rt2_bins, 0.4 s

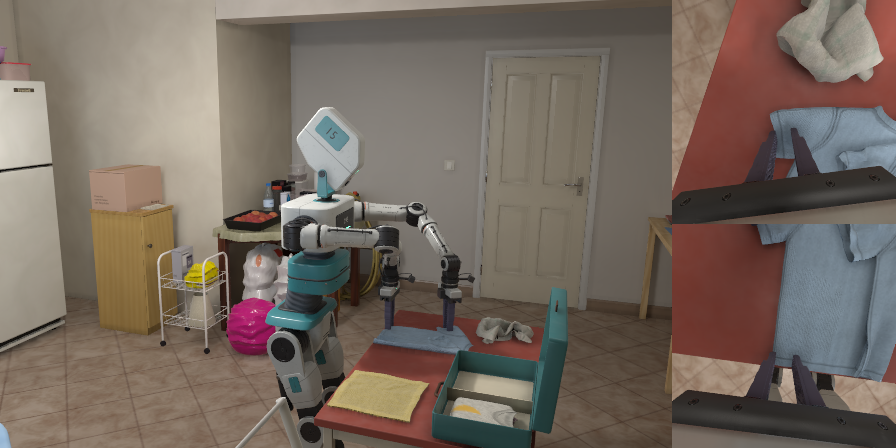R 299 96 14, 0 0 -100, -1 -100 0, 30. L 522 158 14, 0 0 -100, 54 -84 0, 26. Base. Camera 860 -2086 895, -33 92 -21, 94 34 0

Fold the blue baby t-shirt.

0 128 125 129 127 127 129 221 130 126 129 128 127 128 221 128 128 128
